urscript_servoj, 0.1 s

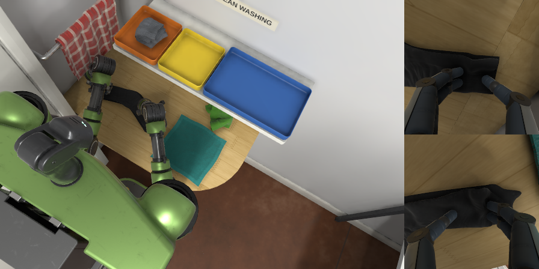R joints -40 9 107 15 -75 160, 444 124 24, 3 6 -100, -47 -88 -7, 54, tips 0 -36 145, 12 35 147, -12 36 147. L joints 16 7 110 -40 -112 -106, 456 393 22, 3 -5 -100, -30 95 -5, 34, tips 0 27 145, 12 -23 147, -12 -24 147. Torso joints 549. Base. Camera 15 -260 1284, 37 9 -93, 50 -86 11
servoj([-0.6959, 0.1544, 1.8712, 0.2687, -1.3063, 2.7863]) # right
rq_move(146) # right
set_thumb([0.000, -0.036, 0.145]) # right
set_index([0.012, 0.035, 0.147]) # right
set_middle([-0.012, 0.036, 0.147]) # right
servoj([0.2868, 0.1304, 1.9264, -0.7065, -1.9579, -1.8525]) # left
rq_move(187) # left
set_thumb([0.000, 0.027, 0.145]) # left
set_index([0.012, -0.023, 0.147]) # left
set_middle([-0.012, -0.024, 0.147]) # left
set_torso([0.549])
set_base([0.000, 0.000, 0.0000])

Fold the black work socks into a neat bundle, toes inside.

servoj([-0.7050, 0.1775, 1.8472, 0.2439, -1.3439, 2.7957]) # right
rq_move(144) # right
set_thumb([0.000, -0.035, 0.145]) # right
set_middle([-0.012, 0.037, 0.147]) # right
set_thumb([0.000, 0.028, 0.145]) # left
set_index([0.012, -0.024, 0.147]) # left
set_middle([-0.012, -0.023, 0.147]) # left
